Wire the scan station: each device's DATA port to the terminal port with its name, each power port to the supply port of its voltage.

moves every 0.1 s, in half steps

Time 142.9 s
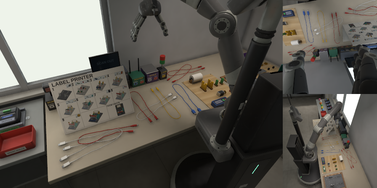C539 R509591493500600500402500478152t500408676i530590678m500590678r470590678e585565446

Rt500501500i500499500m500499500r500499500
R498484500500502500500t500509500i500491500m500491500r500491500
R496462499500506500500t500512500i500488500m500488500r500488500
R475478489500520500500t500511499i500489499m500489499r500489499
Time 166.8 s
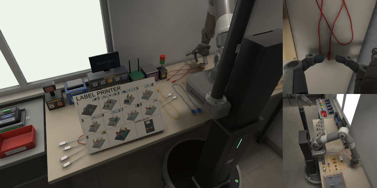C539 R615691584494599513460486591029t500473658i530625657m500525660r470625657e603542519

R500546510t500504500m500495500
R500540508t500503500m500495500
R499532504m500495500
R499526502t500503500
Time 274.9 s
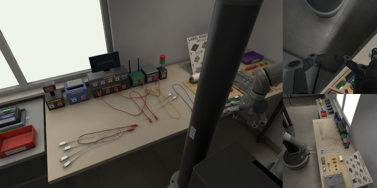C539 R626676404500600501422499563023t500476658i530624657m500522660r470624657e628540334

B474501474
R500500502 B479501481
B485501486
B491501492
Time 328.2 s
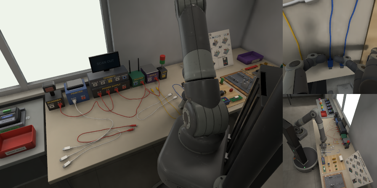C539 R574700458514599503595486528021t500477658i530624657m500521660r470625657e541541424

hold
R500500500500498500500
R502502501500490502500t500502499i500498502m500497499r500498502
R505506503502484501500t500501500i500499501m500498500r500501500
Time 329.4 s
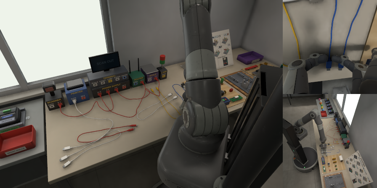C539 R574701458513599506592486536008t500483658i530624657m500514661r470619662e546541424

Rt500504500m500494500
Rt500504500m500494500
Rt500504500
Rt500504500
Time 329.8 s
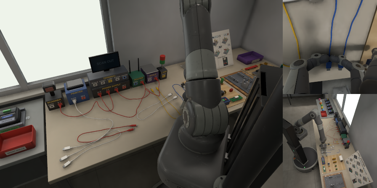C539 R574701458513599506592486536000t500487658i530624657m500509661r470619662e546541424

Rt500500499m500498498
Rt500501498i500497503m500495496r500503497
Rt500501498i500494505m500494496r500499500
Rt500503498i500493506m500493497r500497503
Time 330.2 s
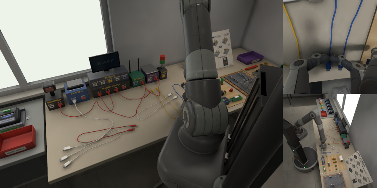C539 R574701458513599506592486536000t500487658i530622659m500508660r470617663e546541424

Ri500492506r500496503
R500484500500498500500i500492506m500493497r500496503
R498456500500494500500t500504498i500492506m500493496r500495503
R490432502500480500500i500492505r500494504
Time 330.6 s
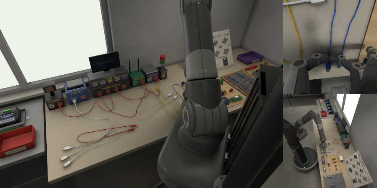C539 R574696458513599506591486539000t500487658i530613666m500507660r470612668e545537421

R479420507500462500500i500492505
R470412511498448500500t500505497i500492505m500492495r500494504
R464410513498440499500i500492505m500491495r500495503
R460410515500436498500i500492504
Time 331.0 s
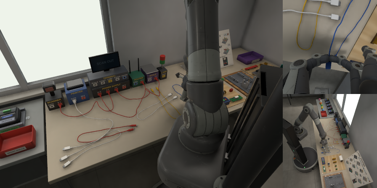C539 R568677460510599510571486569000t500487658i530603672m500507660r470605672e544525405

R459410516500436500500i500493503
R460410515498438500500t500506497i500495502r500498501
R462412515498438500500i500496502
R457416518498434500500
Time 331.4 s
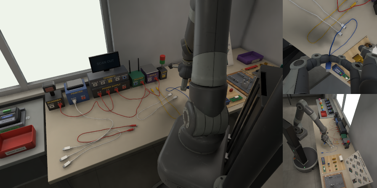C539 R559657464505599514529485594000t500487658i530596675m500507660r470602673e547516388

R454426521498432500500
R449446526499430502500r500498501
R442474532499430502500
R436504535500430500500e508512535
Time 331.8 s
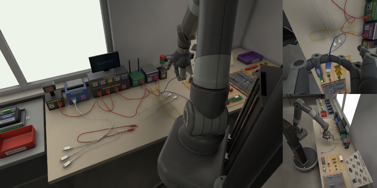C539 R547645469497599514477486596000t500487658i530594676m500507660r470601674e548515383

R431534539500432500500
R431552541500434502500
R430560543500436502500
R431560541500438502500
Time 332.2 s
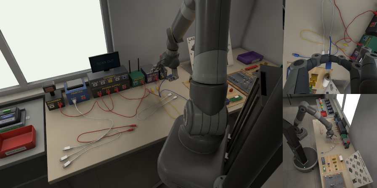C539 R532655478491599510432487572000t500487658i530594676m500507660r470600674e549521398

R431562541500438502500
R431562541502438501500
R431562541502440501500
R431562541502440500500
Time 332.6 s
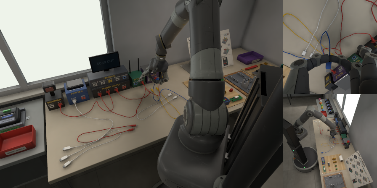C539 R517669487487599504406486532000t500487658i530594676m500507660r470600674e549533416

R431562541502438500500
R431562541502438501500
R431562541500438502500
R437558539500444502500
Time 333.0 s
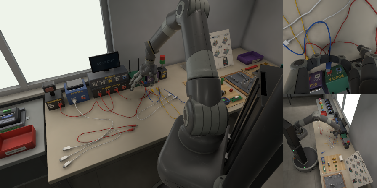C539 R501683496486599497402486485000t500487658i530594677m500507660r470600674e545550432

R447556537502452501500
R461550534502464500500
R476544530502478500500
R487530522502490501500
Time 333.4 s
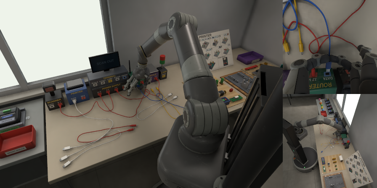C539 R492694504488599493411486457000t500487658i530594677m500507660r470600674e540566441

R496512509
hold
hold
hold
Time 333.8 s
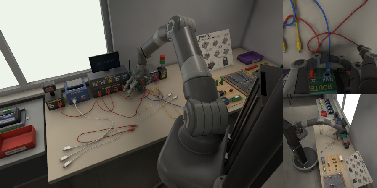C539 R492696505487599494411486456000t500487658i530594677m500507660r470600674e539568441

hold
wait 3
R500498502
R501496506501500498500
R499496506503500495500
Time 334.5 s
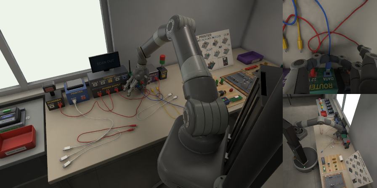C539 R492695506488599495411487456000t500487658i530594677m500507660r470600674e539567441

R497496507501500496500
R497496507501500496500
R499496506503500495500
R497498507
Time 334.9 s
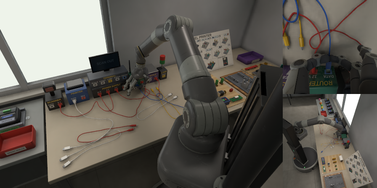C539 R491694508491600496411491456000t500487658i530594677m500507660r470600674e536567441

R496502507
R496506507
R495506505
R497502505
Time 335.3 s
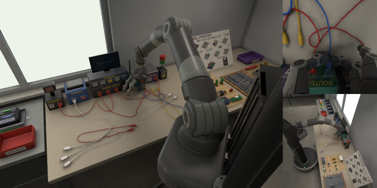C539 R490695509492600496411491456000t500487658i530594677m500507660r470600674e535569441

R497498507
R497496507500498500500
R497492505
R496490507500498500500
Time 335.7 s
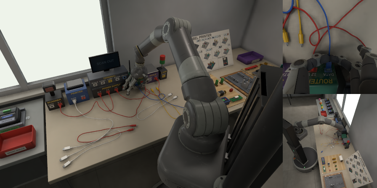C539 R490694510492600496411491455000t500487658i530594677m500507660r470600674e535570442

R494490510502498500500
R494492510502498500500
R494494512
R495496515
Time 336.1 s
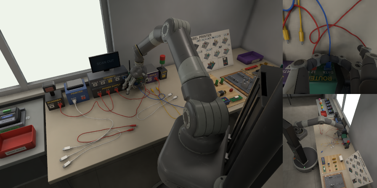C539 R490694511492600496412491454000t500487658i530594677m500507661r470600674e534570442

R494494518
R492494520
R490494521
R490494521
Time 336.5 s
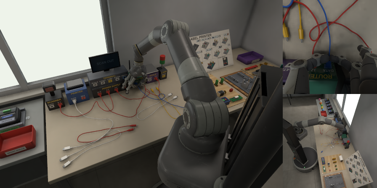C539 R489694513492600495411491455000t500486659i530594677m500507661r470600674e533572442

R493492522
R493492522
R493492522
hold
hold
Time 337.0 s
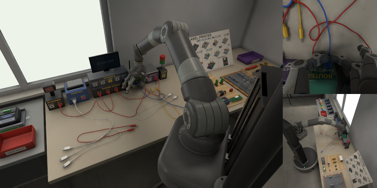C539 R489694513492600495411491455000t500486659i530594677m500508661r470600674e533573443

R498496509
R502498500t500505497m500492496r500499500
R503498497t500502499m500497499
Rt500499500m500501500r500501500
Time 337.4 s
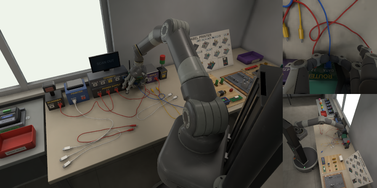C539 R489694513492600496411491454000t500486659i530594677m500508661r470599675e534571442

Rt500498500m500503500r500501500
Rt500496500m500504500
R500500500t500495500m500505500
Rt500492499i500515492m500508499r500511493
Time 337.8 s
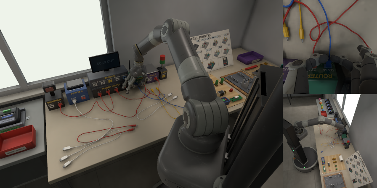C539 R489694513492600496412491454006t500482659i530594676m500512661r470601674e534571442

Rt500496499i500517491r500513492
Rt500499499i500517490m500504499r500514491
Ri500516489r500512491
R501496498t500498499i500514489m500504500r500511491
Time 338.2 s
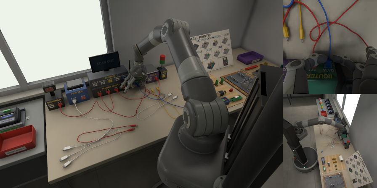C539 R489693512492600496412491454014t500480658i530616664m500517660r470617664e534571442

R505474486500504500500t500495500m500505500r500508493
R505452470500510500500i500506495r500508493
R500456436500528500500t500497500r500505496
R492474405499546502500r500504496
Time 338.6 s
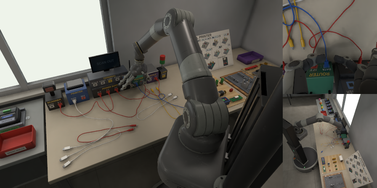C539 R489686502491600498405491469022t500476658i530625657m500522660r470624658e535560437

R486488386499556502500r500501499
R485494382500560502500r500501499
R481498381500560502500
R482500381498560500500
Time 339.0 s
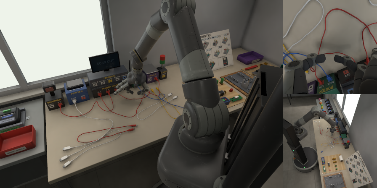C539 R485684477489599503402489514023t500475658i530625657m500522660r470625657e530542423

R482500381498560500500
R482498381500560502500
R483498383500560502500
R481498385499558502500
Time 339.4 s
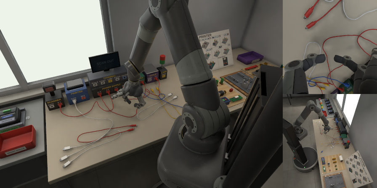C539 R481684450490599509419487557023t500475658i530625657m500522660r470625657e520531407

R484500395498552500500
R486500405500548500500
R485498409500546500500e462482433
R484498407500546500500e470486435
